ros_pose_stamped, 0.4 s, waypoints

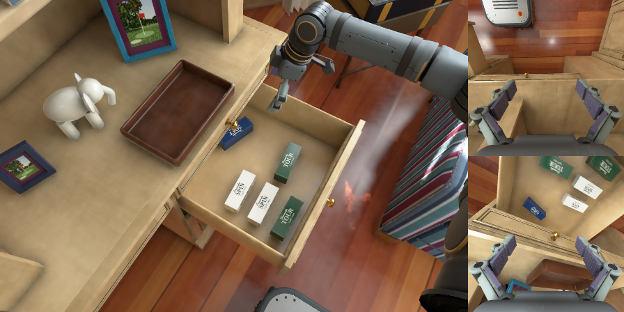R 468 -518 346, 24 13 -96, -43 90 1, 106. L 402 337 573, 0 0 -100, 0 100 0, 106. Camera 274 -25 1029, 24 -37 -90, -85 -52 -1
right_pose: {position: {x: 0.4684, y: -0.5177, z: 0.3464}, orientation: {x: -0.219, y: 0.966, z: 0.038, w: 0.134}}
right_gripper: {position: 0.1059}
left_pose: {position: {x: 0.4019, y: 0.3367, z: 0.5735}, orientation: {x: 0.000, y: -1.000, z: 0.000, w: 0.001}}
left_gripper: {position: 0.1060}

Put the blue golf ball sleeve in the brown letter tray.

right_pose: {position: {x: 0.4630, y: -0.5355, z: 0.2893}, orientation: {x: -0.273, y: 0.934, z: 0.066, w: 0.222}}
left_pose: {position: {x: 0.4016, y: 0.3362, z: 0.5719}, orientation: {x: 0.000, y: -1.000, z: 0.000, w: 0.001}}
